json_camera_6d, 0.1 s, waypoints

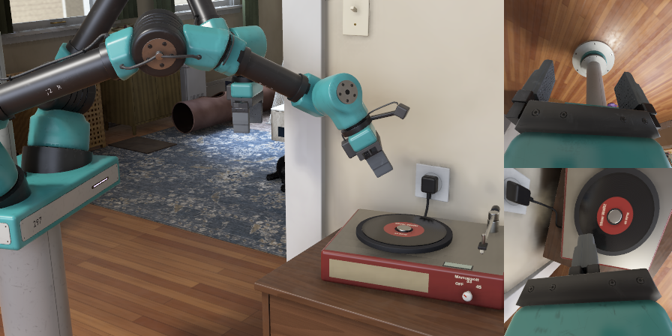R 281 1 1534, 54 82 20, -12 30 -95, 0. L -9 -109 1723, 3 96 29, -29 29 -91, 94. Camera 653, -3 -96 -29
{"right": {"position": [0.281, 0.001, 1.534], "rotation": [0.836, -0.484, -0.260, -0.119, 0.303, -0.946], "gripper": 0.000}, "left": {"position": [-0.009, -0.109, 1.723], "rotation": [0.956, 0.056, -0.287, -0.291, 0.286, -0.913], "gripper": 0.094}}

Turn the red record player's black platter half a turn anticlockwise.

{"right": {"position": [0.316, 0.027, 1.565], "rotation": [0.812, -0.523, -0.257, -0.106, 0.301, -0.948], "gripper": 0.000}, "left": {"position": [-0.009, -0.109, 1.723], "rotation": [0.956, 0.057, -0.286, -0.291, 0.285, -0.913], "gripper": 0.094}}
